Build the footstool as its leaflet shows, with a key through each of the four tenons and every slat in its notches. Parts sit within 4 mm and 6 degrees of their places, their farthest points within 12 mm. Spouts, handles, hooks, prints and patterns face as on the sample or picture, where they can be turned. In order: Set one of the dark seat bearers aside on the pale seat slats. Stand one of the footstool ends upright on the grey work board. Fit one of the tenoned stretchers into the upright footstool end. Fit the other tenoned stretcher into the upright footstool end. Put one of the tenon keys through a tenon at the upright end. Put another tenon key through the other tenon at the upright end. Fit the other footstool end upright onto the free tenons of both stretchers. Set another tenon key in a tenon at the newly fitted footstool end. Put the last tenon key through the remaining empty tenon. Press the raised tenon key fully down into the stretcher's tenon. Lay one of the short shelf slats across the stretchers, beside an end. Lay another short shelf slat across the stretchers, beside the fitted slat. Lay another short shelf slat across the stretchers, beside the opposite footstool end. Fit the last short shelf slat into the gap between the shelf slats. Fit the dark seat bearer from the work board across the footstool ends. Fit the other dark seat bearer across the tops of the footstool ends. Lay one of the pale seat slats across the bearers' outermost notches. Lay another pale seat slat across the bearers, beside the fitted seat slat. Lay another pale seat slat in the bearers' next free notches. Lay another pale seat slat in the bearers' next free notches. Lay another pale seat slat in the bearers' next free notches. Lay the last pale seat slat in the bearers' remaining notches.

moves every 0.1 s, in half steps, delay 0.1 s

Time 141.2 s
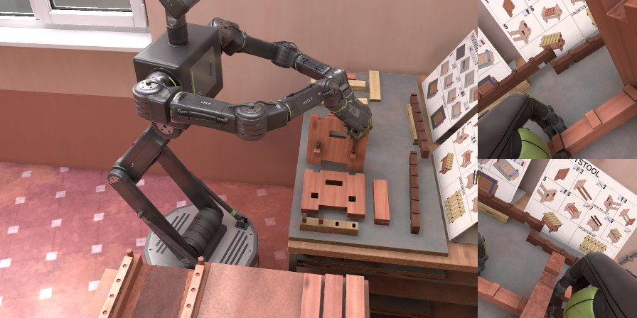C540 R586759578503599511596500472002t516536624i516559625m506545564r490542557l478541552e499706532 L597783614495599486403499526017t515470624i524439626m506438625r490458556l478459551e533743691

R497510497500502500500
R497508497
R496508498
hold
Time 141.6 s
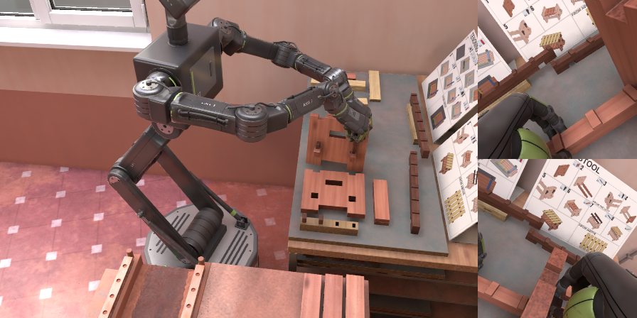C540 R586762578504599511596500471002t516536624i516559625m506545564r490542557l478541552e500707532 L597783614495599486403499526017t515470624i524439626m506438625r490458556l478459551e533743691

R497504497
R497504497
hold
hold
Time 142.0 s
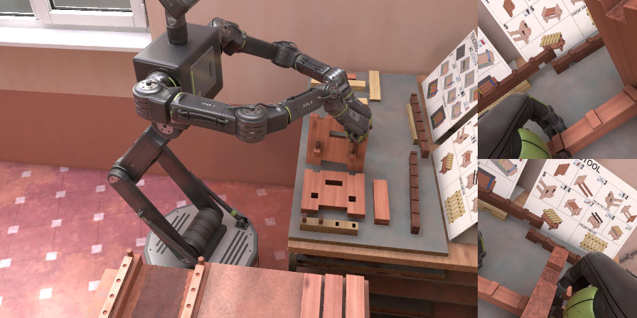C540 R586763578504599511596499471002t516536624i516559625m506545564r490542557l478541552e500708532 L597783614495599486403499526017t515470624i524439626m506438625r490458556l478459551e533743691

hold
Rt501518493i503483494m500499501r500500501
Rt503534483i506469484
Rt506545471i509458471
Rm500501499r500500499l500500499
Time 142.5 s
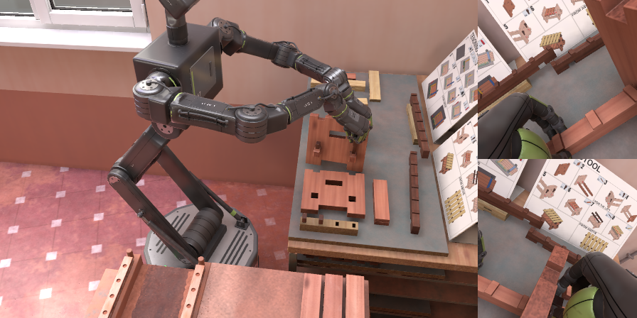C540 R586763578504599511596500471000t516537624i517559625m506544565r490542558l478541552e500708532 L597783614495599486403499526017t515470624i524439626m506438625r490458556l478459551e533743691

Rt507543472i510457471m500501498
R496500498497500500500t507542473i510456470r500501498
R496504501t506540474
R496506501499502499500
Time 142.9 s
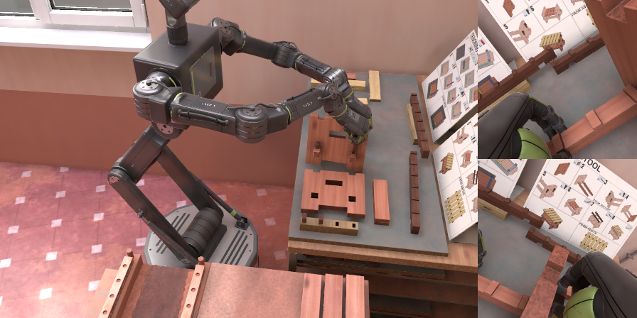C540 R586763578504599510596499471000t516540623i516561625m506545564r490543557l478541552e500708532 L597783614495599486403499526017t515470624i524439626m506438625r490458556l478459551e533743691

R496510498499502499500
R496516498t506538476i511453469m500500499
R496520498
R494524497
